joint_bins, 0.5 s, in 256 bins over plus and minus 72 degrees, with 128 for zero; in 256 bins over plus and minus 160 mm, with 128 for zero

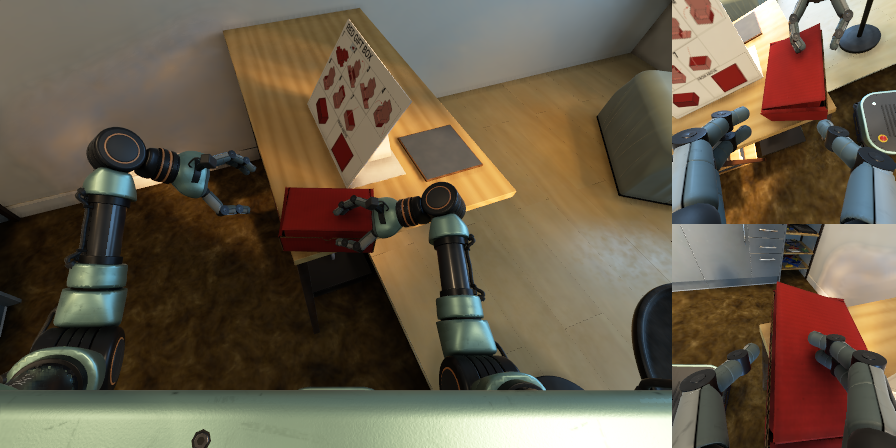R joints 11 -5 90 51 -89 0, 504 -13 924, 12 83 -55, 98 -2 20, 58, tips 0 -36 145, 12 34 147, -12 43 147. L joints 18 23 99 65 -92 7, 548 199 1011, 25 -67 -70, -94 0 -34, 74, tips 0 46 146, 12 -46 147, -12 -45 147. Torso joints 784. Base. Head 0 57. Camera 123 1 1531, 54 0 -84, 0 -100 0

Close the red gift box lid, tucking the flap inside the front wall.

134 129 117 129 122 139 109 128 128 128 128 128 128 128 124 127 128 128 128 128 128 128 152 128 128 128 128 128 128 128 128 128 128 128 128 128 128 128
